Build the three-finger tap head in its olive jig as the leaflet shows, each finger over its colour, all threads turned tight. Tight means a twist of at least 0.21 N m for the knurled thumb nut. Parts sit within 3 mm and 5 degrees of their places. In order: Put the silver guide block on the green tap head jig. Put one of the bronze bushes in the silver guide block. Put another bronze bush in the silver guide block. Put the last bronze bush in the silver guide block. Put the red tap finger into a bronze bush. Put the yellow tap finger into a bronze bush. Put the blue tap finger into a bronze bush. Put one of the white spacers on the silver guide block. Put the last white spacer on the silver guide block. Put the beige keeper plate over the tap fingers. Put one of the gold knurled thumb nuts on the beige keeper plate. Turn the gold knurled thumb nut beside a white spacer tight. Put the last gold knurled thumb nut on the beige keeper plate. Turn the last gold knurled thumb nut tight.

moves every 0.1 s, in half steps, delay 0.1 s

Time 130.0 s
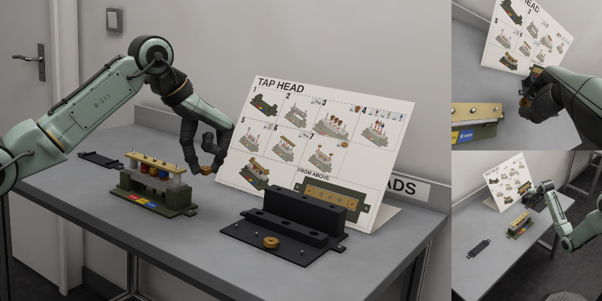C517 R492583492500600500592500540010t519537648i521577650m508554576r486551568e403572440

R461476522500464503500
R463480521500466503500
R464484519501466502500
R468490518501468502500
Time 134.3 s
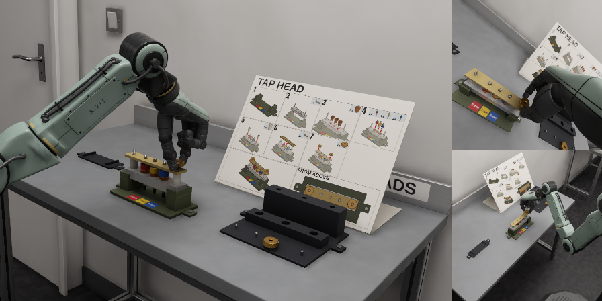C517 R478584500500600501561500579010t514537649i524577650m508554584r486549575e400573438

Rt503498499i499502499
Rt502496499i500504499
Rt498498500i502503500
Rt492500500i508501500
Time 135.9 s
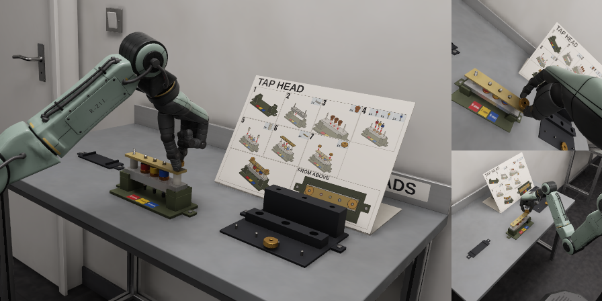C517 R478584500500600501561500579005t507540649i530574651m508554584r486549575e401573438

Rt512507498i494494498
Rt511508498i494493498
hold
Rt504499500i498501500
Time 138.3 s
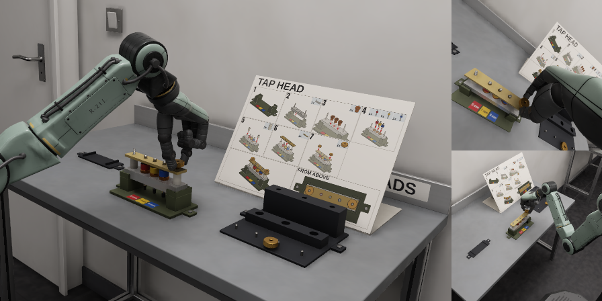C517 R478584500500600501561500579011t517536649i521577650m508554584r486549575e401573438

Rt501496500i500504500
Rt498498500i504503500
Rt490501500i509500500
Rt485506500i514495500
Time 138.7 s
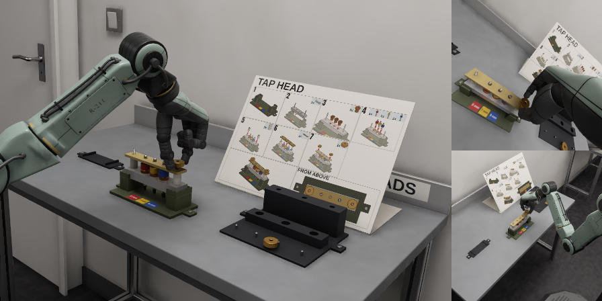C517 R478584500500600501561500579016t517533649i523581650m508554584r486549575e401573438

Rt485509499i513492499
Rt492509499i507492499
Rt500509499i500492499
Rt507509500i496491499
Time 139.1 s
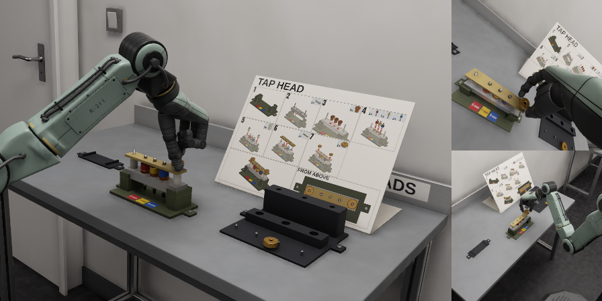C517 R478584500500600501561500579004t501541649i538574650m508554584r486549575e401573438

Rt508509499i495491498
Rt508505500i496494499
Rt509504499i496495498
Rt510504499i495495498
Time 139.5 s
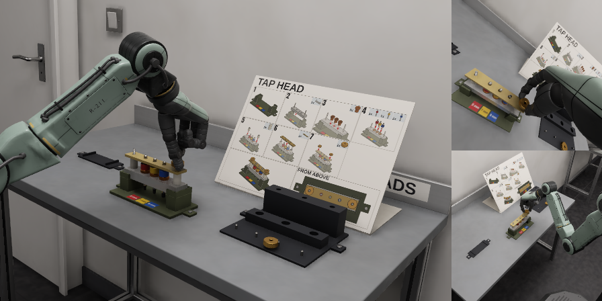C517 R478584500500600501561500579000t503544649i535571650m508554584r486549575e401573438

Rt511504499i494496498
Rt511505499i493495498
Rt512506498i493495497
Rt512507498i494494497
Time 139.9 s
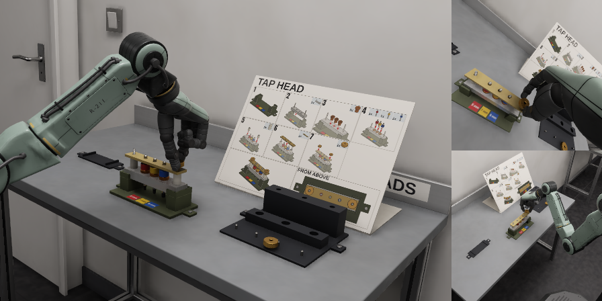C517 R478584500500600501561500579006t508539649i530575651m508554584r486549575e401573438

Rt511508497i495493497
Ri497492498
Rt504499500i498502500
Rt502496500i499505500
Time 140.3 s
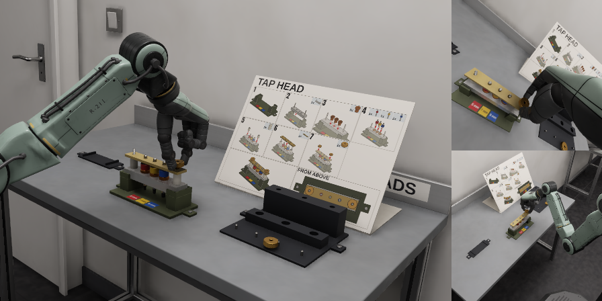C517 R478584500500600501561500579011t517536649i521577650m508554584r486549575e401573438

Rt500497500i501504500
R500500500t493499500i506501500
Rt487504500i513497500
Rt484508500i515493500
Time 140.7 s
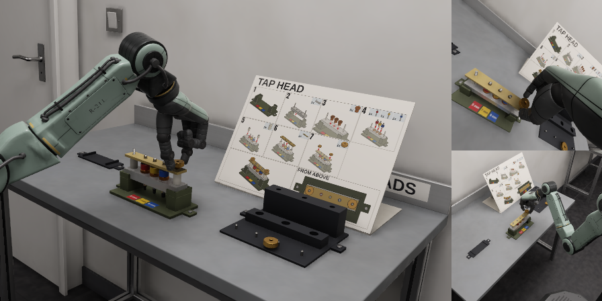C517 R478584500500600501561500579016t514533649i525581650m508554584r486549575e400573438

Rt489509500i511491500
Rt497509499i503492499
Rt505510499i497491498
Rt508509499i494491498
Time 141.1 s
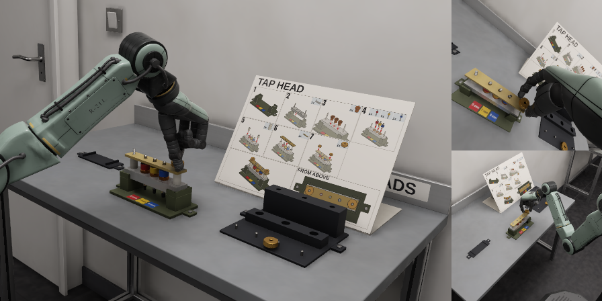C517 R478584500500600501561500579000t502543649i538571650m508554584r486549575e400573438

Rt508505500i495494499
Rt508504500
Rt509504499i495495498
Rt510504499i494495498
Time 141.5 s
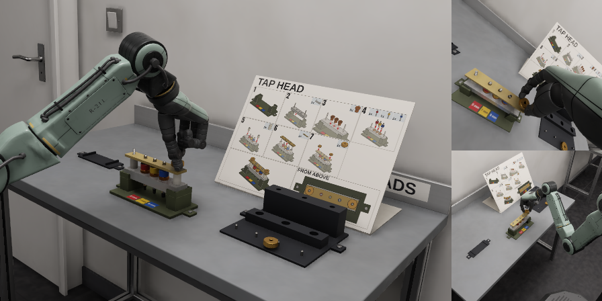C517 R478584500500600501561500579001t504543649i535571650m508554584r486549575e400573438

Rt511505498i493496497
Rt511506498i493495497
Rt512507498i494494498
Rt511508498i495493498
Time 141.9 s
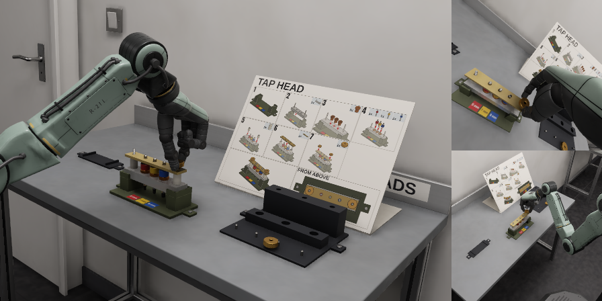C517 R478584500500600501561500579007t510538649i528576650m508554584r486549575e400573438

Ri496492498
Rt504500499i497501499
Rt502497499i499504499
Rt501497500i500504500
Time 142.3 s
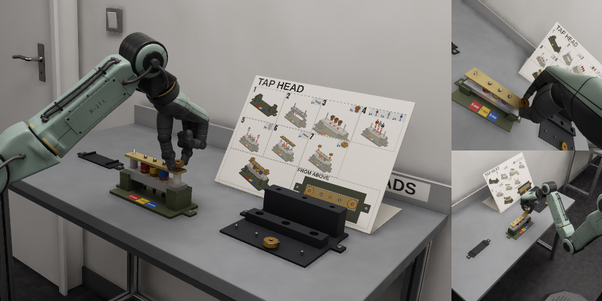C517 R478584500500600501561500579011t517536649i521578650m508554584r486549575e400573438

Rt496498500i504502500
R500500500t489501500i510499500
Rt485506500i515494500
Rt486509500i513492500
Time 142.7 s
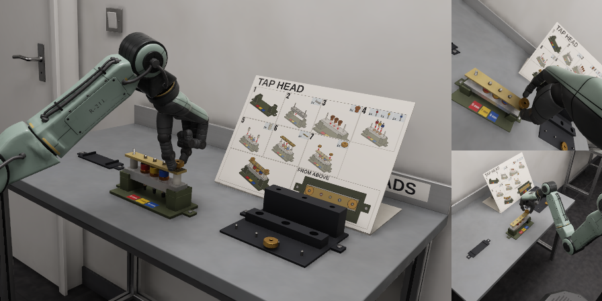C517 R478584500500600501561500579015t513533649i526581650m508554584r486549575e400573438

Rt494509500i506492500
Rt502510499i499492499
Rt508510499i495491498
Rt509506500i495493499
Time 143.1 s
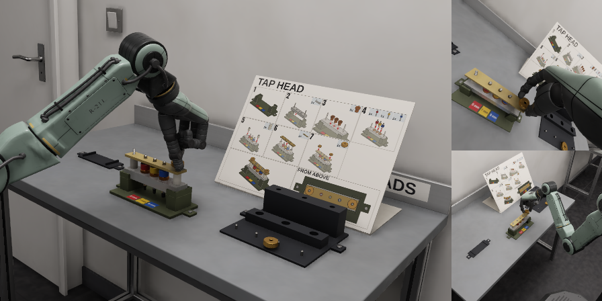C517 R478584500500600501561500579000t502544649i537570650m508554584r486549575e400573438

hold
Rt508504499i495495498
Rt509504499i494495497
Rt511504498i494495497
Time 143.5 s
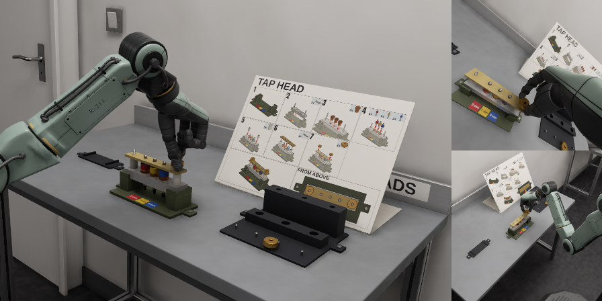C517 R478584500500600501561500579002t505542649i534572651m508554584r486549575e400573438

Rt511505498i493495497
Rt512506498i494494498
Rt511507498i494493498
Rt510509498i495492498
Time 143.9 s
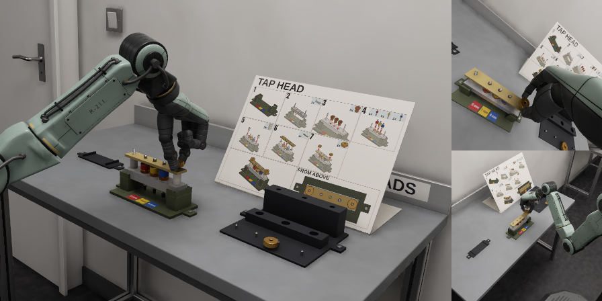C517 R478584500500600501561500579008t512538649i526576650m508554584r486549575e400573438

Rt505500500i496500500
Rt503498499i499502499
Rt501496499i500504499
Rt498498500i502503500
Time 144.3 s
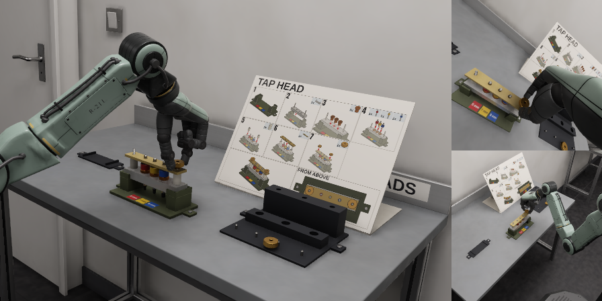C517 R478584500500600501561500579013t518534649i521579650m508554584r486549575e400573438

Rt492500500i508501500
Rt486505500i513496500
Rt485509500i515492500
Rt490509500i509492500
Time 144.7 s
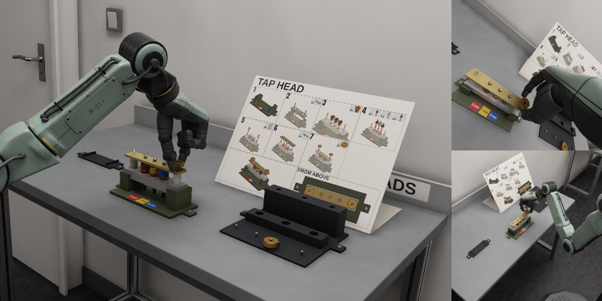C517 R478584500500600501561500579012t507535649i532579650m508554584r486549575e400573438

Rt499509499i502492499
Rt506509499i496491498
Rt508509499i494491498
Rt508505500i495494499
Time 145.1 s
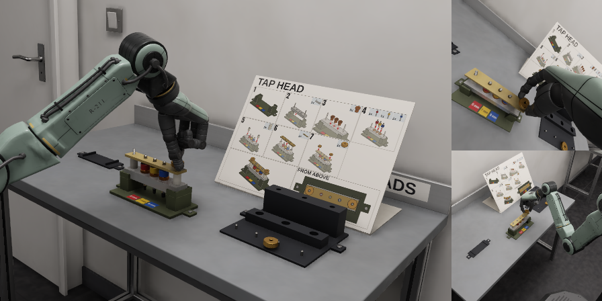C517 R478584500500600501561500579000t503545648i536570650m508554584r486549575e400573438

Rt508504500i495495498
Rt509504500i495495498
Rt510504499i494495498
Rt511505498i494495497
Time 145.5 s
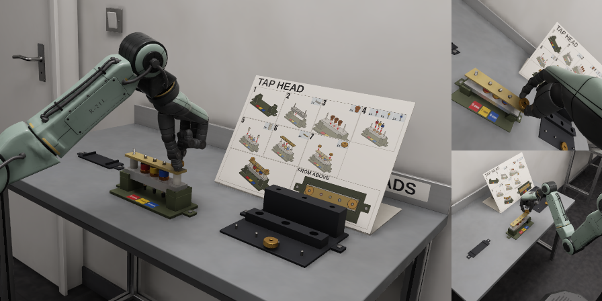C517 R478584500500600501561500579003t506542649i532573650m508554584r486549575e400573438

Rt512505498i494495498
Rt512507498i494494498
Rt511508498i494493498
hold
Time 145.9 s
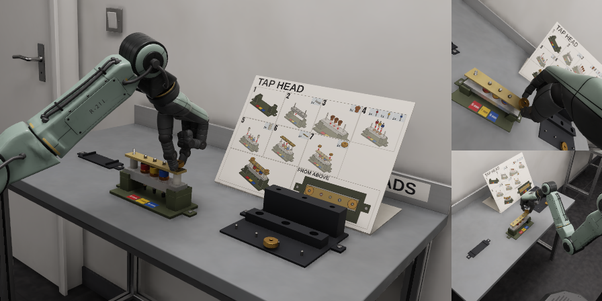C517 R478584500500600501561500579009t513537649i526576650m508554584r486549575e400573438

Rt504499499i498501499
Rt502497499i499504499
Rt501497500i501504500
Rt495499500i505502500
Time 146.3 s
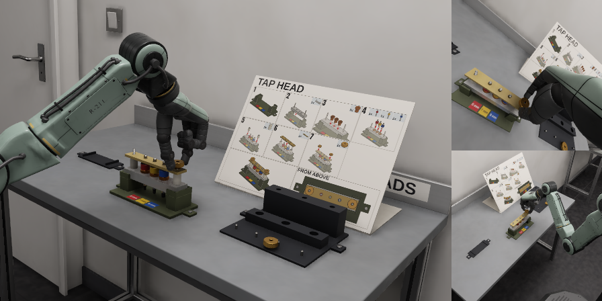C517 R478584500500600501561500579013t518534649i521579650m508554584r486549575e400573438

R500500500t488502500i512498500
Rt484507500i514493500
Rt487509500i512492500
Rt495509500i504492500
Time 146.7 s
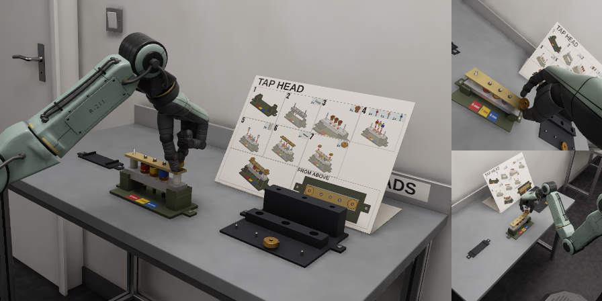C517 R478584500500600501561500579012t507535649i533578650m508554584r486549575e400573438

Rt504510499i498492499
Rt508510499i494491498
Rt508505499
Rt508504500i496494498
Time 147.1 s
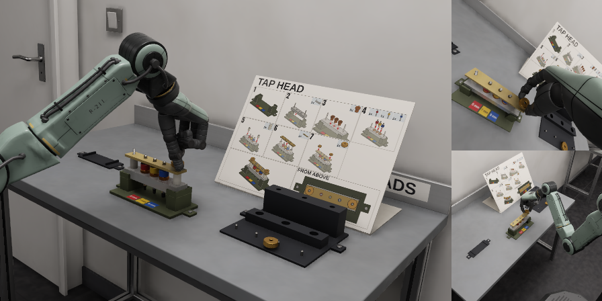C517 R478584500500600501561500579000t503545649i535571650m508554584r486549575e400573438

Rt509504500i496495498
Rt510504499i495495498
Rt511504499i494495498
Rt512505498i493495497
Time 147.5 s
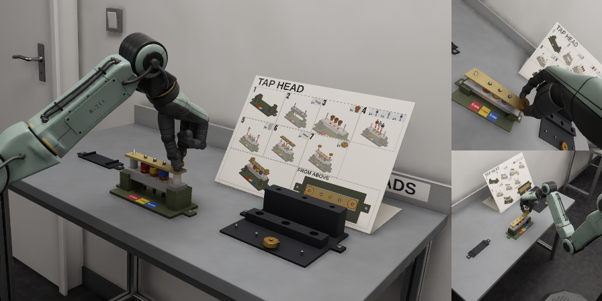C517 R478584500500600501561500579004t507541649i532573651m508554584r486549575e400573438

Rt512506498i493494497
Rt511508497i494493497
Rt509509498i495492498
Rt504500500i496500500
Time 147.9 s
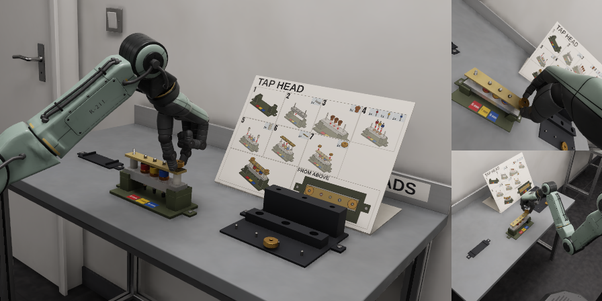C517 R478584500500600501561500579010t515537649i523577650m508554584r486549575e400573438

Rt503498500i499503500
Rt501496499i500504499
Rt498498499i504503499
Rt490501500i509500500
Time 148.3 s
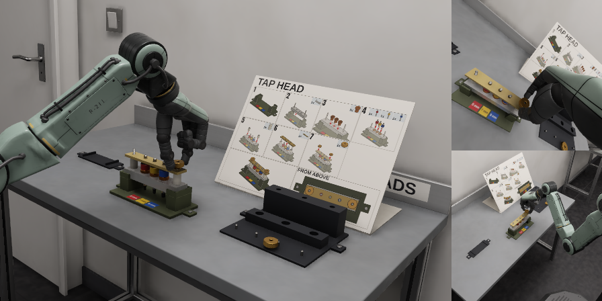C517 R478584500500600501561500579015t518533649i521581650m508554584r486549575e400573438

Rt485506500i514495501
Rt485509500i513492500
Rt492509500i507492500
Rt501509500i501492499
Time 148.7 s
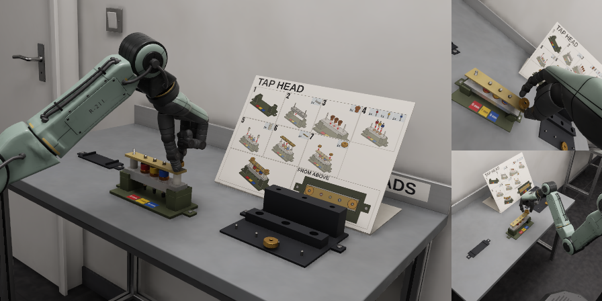C517 R478584500500600501561500579006t501539649i537575650m508554584r486549575e400573438

Rt507510499i496491498
Rt508509499i495491498
Rt508505500i495494499
Rt509504499
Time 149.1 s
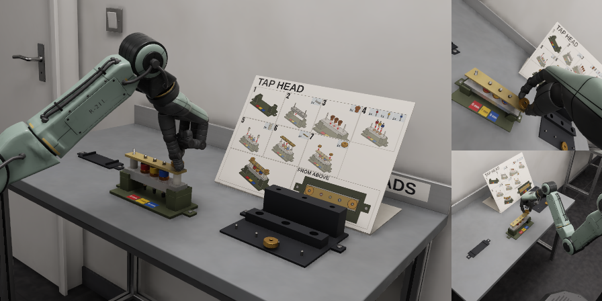C517 R478584500500600501561500579000t503545649i536570650m508554584r486549575e400573438

Rt510503499i495495498
Rt511504498i494495497
Rt511505498i493495497
Rt512506498i493495497
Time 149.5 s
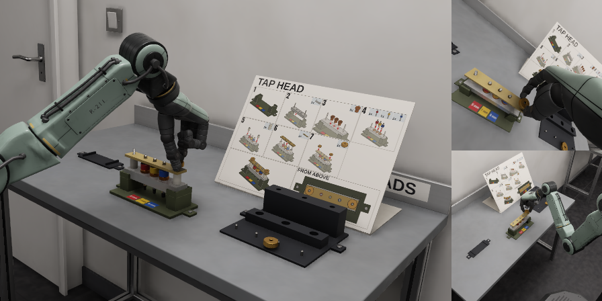C517 R478584500500600501561500579004t507540649i532573651m508554584r486549575e400573438

Rt511507498i493494498
Rt511508498i495493498
Ri497492498
Rt503499500i498502500
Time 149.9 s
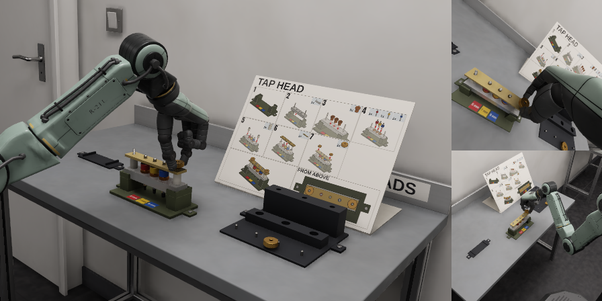C517 R478584500500600501561500579010t517536649i522577650m508554584r486549575e400573438

Rt501496500i499504500
Rt499497500i501504500
Rt494499499i507501499
Rt487504500i513497500
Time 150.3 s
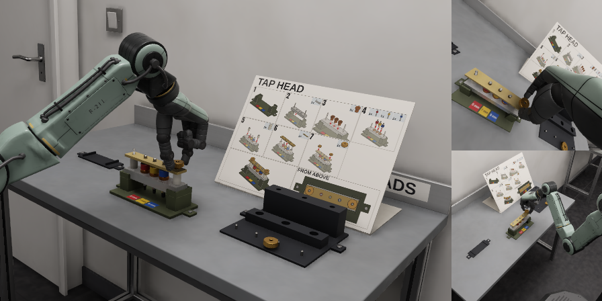C517 R478584500500600501561500579016t517533649i522581650m508554584r486549575e400573438

Rt485508500i515493500
Rt489509500i510492500
Rt497509499i503492499
Rt504509499i497491498
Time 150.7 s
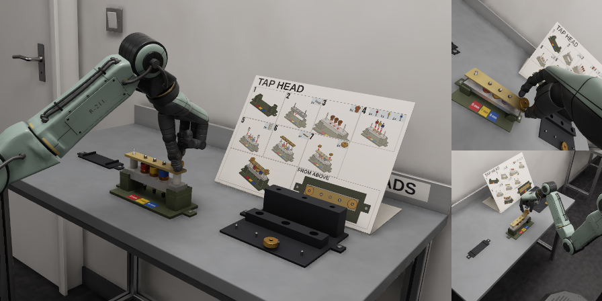C517 R478584500500600501561500579004t501541649i538574650m508554584r486549575e400573438

Rt508509499i495491498
Rt508505500i495494499
Rt508504500
Rt509504500i495495498
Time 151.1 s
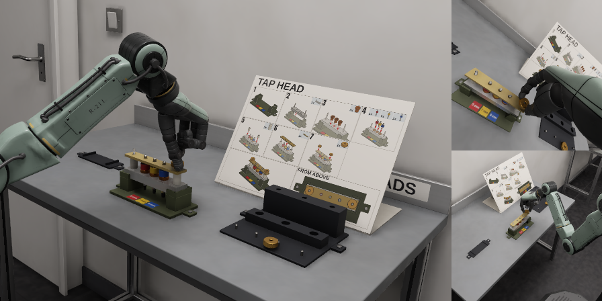C517 R478584500500600501561500579000t504544649i535571650m508554584r486549575e400573438

Rt510504499i495495498
Rt511504498i493495497
Rt512505498i493495497
Rt512506498i493494497
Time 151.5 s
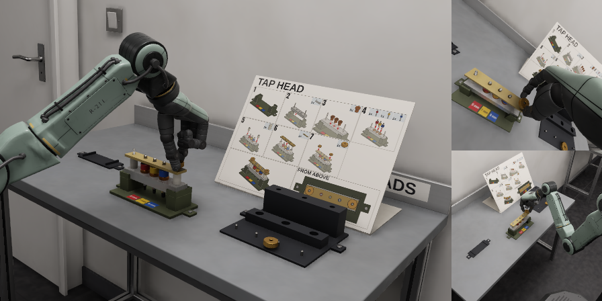C517 R478584500500600501561500579006t509539649i529575650m508554584r486549575e400573438

Rt511508498i494493498
hold
Rt504500500i497501500
Rt502497499i499503499
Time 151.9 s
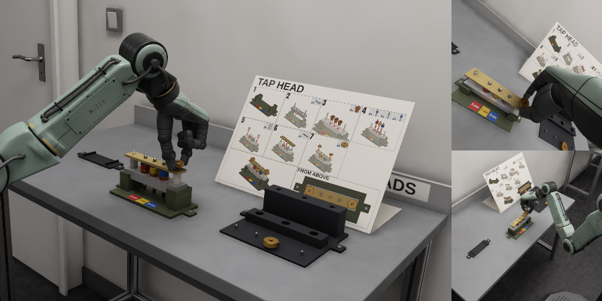C517 R478584500500600501561500579011t517536649i521578650m508554584r486549575e400573438

Rt501496499i500504499
Rt496498500i504502500
R500500500t489502500i510499500
Rt485507500i515494500
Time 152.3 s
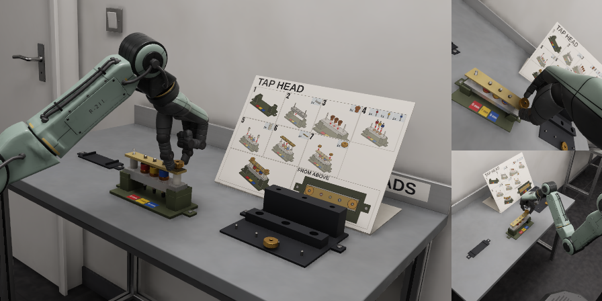C517 R478584500500600501561500579016t517533648i522581650m508554584r486549575e400573438

Rt486509500i513492500
Rt494509500i506492500
Rt502509499i499492499
Rt508510499i495491498
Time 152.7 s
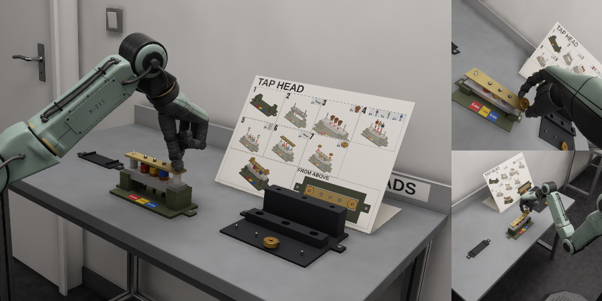C517 R478584500500600501561500579004t500541649i538573650m508554584r486549575e400573438

Rt509506500i495493499
Rt508504500
Rt509504499i496495498
Rt509504499i495495497
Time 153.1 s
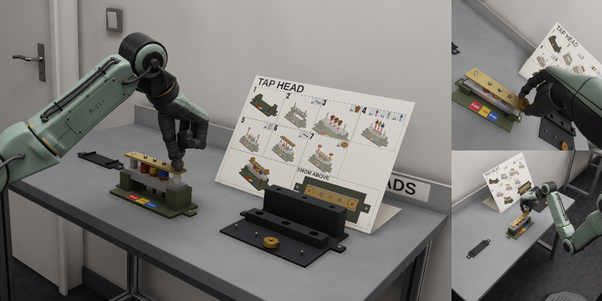C517 R478584500500600501561500579000t504544649i535571651m508554584r486549575e400573438

Rt510504498i493495497
Rt511505498i493495497
Rt512506498i493494498
Rt512507498i494493498
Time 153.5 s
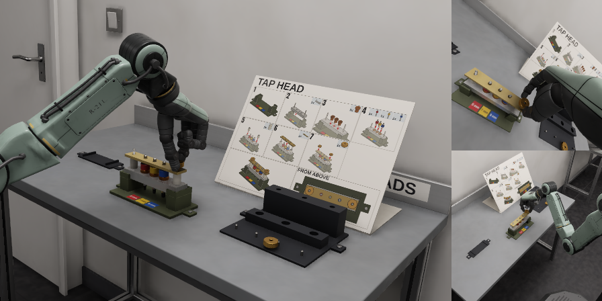C517 R478584500500600501561500579007t510538648i528576650m508554584r486549575e400573438

Ri495492498
Rt505500500i496500500
Rt503498500i499502500
Rt502496499i500504499
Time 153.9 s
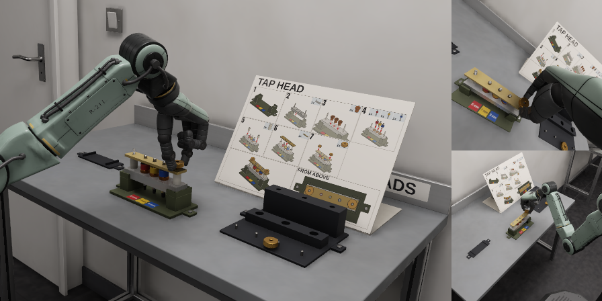C517 R478584500500600501561500579012t517535649i520578651m508554584r486549575e400573438

Rt499498499i502503499
Rt492500500i508501500
Rt486505500i514496500
Rt485509500i515492500
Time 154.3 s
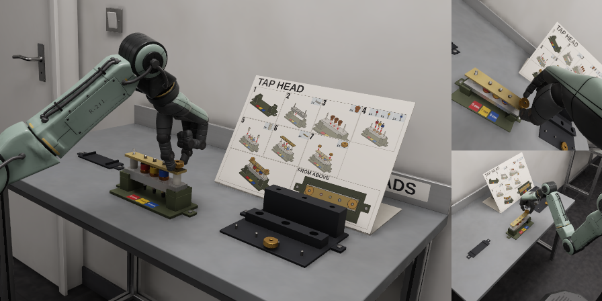C517 R478584500500600501561500579015t513533649i527581650m508554584r486549575e400573438

Rt490509500i509491500
Rt498509500i501492500
Rt506509499i496491498
Rt508509499i494491498
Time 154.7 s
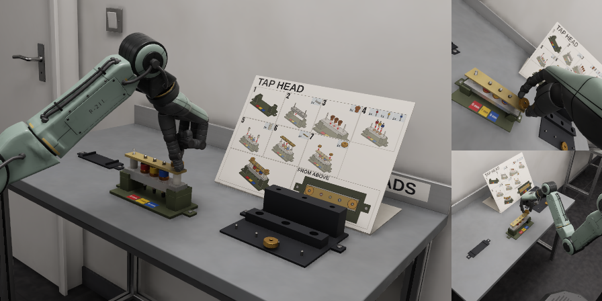C517 R478584500500600501561500579000t502544649i537571650m508554584r486549575e400573438

Rt508505500i495494498
Rt508504500i495495498
Rt509504500i495495498
Rt510504499i494495498
